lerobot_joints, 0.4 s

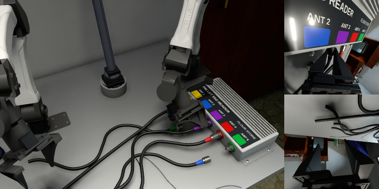R joints -15 -26 128 46 69 -38, 318 -332 127, 58 22 -79, -46 88 -9, 75. L joints 48 -4 139 23 123 -46, 324 183 39, 61 13 -78, 79 -1 62, 19. Camera 742 -267 747, -63 33 -70, 46 89 0
{"right_j1.pos": -15.0, "right_j2.pos": -25.9, "right_j3.pos": 127.8, "right_j4.pos": 45.8, "right_j5.pos": 69.1, "right_j6.pos": -38.1, "right_grip.pos": 100, "left_j1.pos": 48.3, "left_j2.pos": -3.7, "left_j3.pos": 139.2, "left_j4.pos": 22.7, "left_j5.pos": 123.1, "left_j6.pos": -46.1, "left_grip.pos": 25}

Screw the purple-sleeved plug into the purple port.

{"right_j1.pos": -15.0, "right_j2.pos": -25.9, "right_j3.pos": 127.8, "right_j4.pos": 45.8, "right_j5.pos": 69.1, "right_j6.pos": -38.1, "right_grip.pos": 100, "left_j1.pos": 43.6, "left_j2.pos": -0.3, "left_j3.pos": 130.4, "left_j4.pos": 34.8, "left_j5.pos": 113.5, "left_j6.pos": -48.3, "left_grip.pos": 12}
